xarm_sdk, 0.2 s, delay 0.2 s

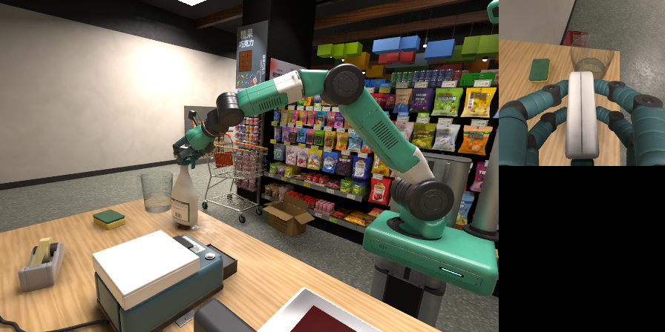R 438 -625 248, 12 -76 -64, -99 -17 1, 18, tips 18 -17 145, 18 17 145, -18 21 146, -18 -21 146. Camera 894 81 416, -73 -65 -23, -67 74 4
arm.set_servo_cartesian([438.2, -625.4, 247.9, 179.5, -50.1, -80.0])
arm.set_gripper_position(120)
arm.move_thumb(18.4, -16.9, 145.2)
arm.move_index(18.4, 17.0, 145.0)
arm.move_middle(-18.4, 20.9, 146.3)
arm.move_ring(-18.4, -20.8, 146.2)

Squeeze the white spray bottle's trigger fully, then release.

arm.set_servo_cartesian([435.7, -620.7, 237.6, 179.8, -50.2, -87.3])
arm.set_gripper_position(20)
arm.move_thumb(18.4, 2.1, 136.2)
arm.move_index(18.4, -10.4, 131.4)
arm.move_middle(-18.4, -12.0, 130.1)
arm.move_ring(-18.4, 11.9, 130.0)
